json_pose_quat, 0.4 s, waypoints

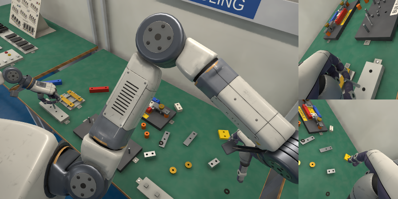R 193 -595 325, 0 0 -100, 100 0 0, 96, tips 15 -12 123, 23 106 124, 6 106 125, -10 40 66, -21 39 60. L 519 173 77, 3 -9 -100, -32 94 -9, 0, tips 18 -36 106, 19 -55 108, 7 -44 63, -10 -41 57, -22 -41 51. Base. Camera -131 -368 832, 71 6 -70, 13 -99 4
{"right": {"position": [0.193, -0.595, 0.325], "rotation": [0.000, 0.707, 0.707, 0.000], "gripper": 0.096, "thumb": [0.015, -0.012, 0.123], "index": [0.023, 0.106, 0.124], "middle": [0.006, 0.106, 0.125], "ring": [-0.010, 0.040, 0.066], "little": [-0.021, 0.039, 0.060]}, "left": {"position": [0.519, 0.173, 0.077], "rotation": [0.009, -0.165, 0.985, -0.045], "gripper": 0.000, "thumb": [0.018, -0.036, 0.106], "index": [0.019, -0.055, 0.108], "middle": [0.007, -0.044, 0.063], "ring": [-0.010, -0.041, 0.057], "little": [-0.022, -0.041, 0.051]}, "base": [0.000, 0.000, 0.000]}

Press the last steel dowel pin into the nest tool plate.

{"right": {"position": [0.192, -0.595, 0.325], "ring": [-0.010, 0.040, 0.067]}, "left": {"position": [0.517, 0.169, 0.080], "rotation": [0.008, -0.165, 0.985, -0.045], "thumb": [0.019, -0.041, 0.104], "index": [0.019, -0.050, 0.105], "ring": [-0.010, -0.043, 0.056], "little": [-0.022, -0.042, 0.050]}}
